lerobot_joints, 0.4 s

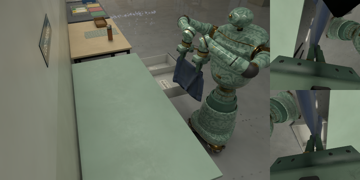R joints 123 17 -99 85 153 -124 19, 494 -88 1112, 0 -17 -99, 100 1 0, 7. L joints 104 25 -71 90 149 -138 30, 496 97 1112, 0 -5 -100, -100 0 0, 7. Torso joints 301. Base. Camera 1291 877 1791, -30 -72 -63, -91 41 -3
{"right_j1.pos": 123.1, "right_j2.pos": 16.6, "right_j3.pos": -99.0, "right_j4.pos": 84.9, "right_j5.pos": 152.6, "right_j6.pos": -123.9, "right_j7.pos": 18.8, "right_grip.pos": 6, "left_j1.pos": 103.9, "left_j2.pos": 24.6, "left_j3.pos": -71.4, "left_j4.pos": 90.1, "left_j5.pos": 149.0, "left_j6.pos": -137.9, "left_j7.pos": 30.4, "left_grip.pos": 6, "t1.pos": 300.7, "forward.pos": 0.0, "left.pos": 0.0, "turn_left.pos": 0.0}

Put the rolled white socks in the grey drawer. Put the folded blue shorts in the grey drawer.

{"right_j1.pos": 123.2, "right_j2.pos": 17.0, "right_j3.pos": -99.1, "right_j4.pos": 85.3, "right_j5.pos": 152.7, "right_j6.pos": -124.0, "right_j7.pos": 18.9, "right_grip.pos": 6, "left_j1.pos": 104.2, "left_j2.pos": 24.4, "left_j3.pos": -71.6, "left_j4.pos": 90.1, "left_j5.pos": 149.2, "left_j6.pos": -137.9, "left_j7.pos": 30.7, "left_grip.pos": 6, "t1.pos": 300.7, "forward.pos": -2.8, "left.pos": -23.6, "turn_left.pos": -0.6}
